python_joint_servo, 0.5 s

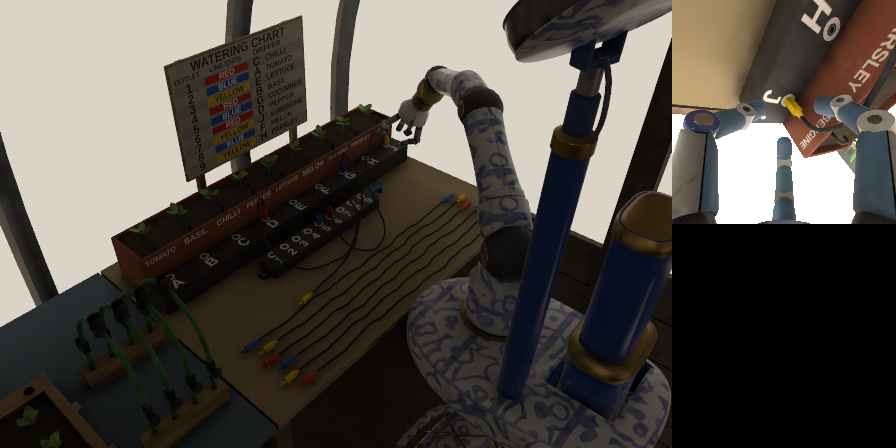R joints 43 56 5 54 21 48 -50, 656 -402 114, 51 0 -86, 86 -3 51, 52, tips 0 -30 146, 34 22 146, -26 16 147. Torso joints 489. Base. Camera -322 887 1037, 55 -57 -62, -73 -68 -1
arm.servo_j([0.750, 0.984, 0.090, 0.934, 0.362, 0.843, -0.879])
arm.gripper.move(0.052)
arm.move_thumb(0.000, -0.030, 0.146)
arm.move_index(0.034, 0.022, 0.146)
arm.move_middle(-0.026, 0.016, 0.147)
torso.move(0.489)
base.move(0.000, 0.000, 0.000)

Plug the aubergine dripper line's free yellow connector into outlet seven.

arm.servo_j([0.712, 0.717, -0.066, 1.273, 0.359, 1.034, -0.595])
arm.gripper.move(0.044)
arm.move_thumb(0.000, -0.029, 0.146)
arm.move_index(0.027, 0.016, 0.147)
arm.move_middle(-0.026, 0.015, 0.147)
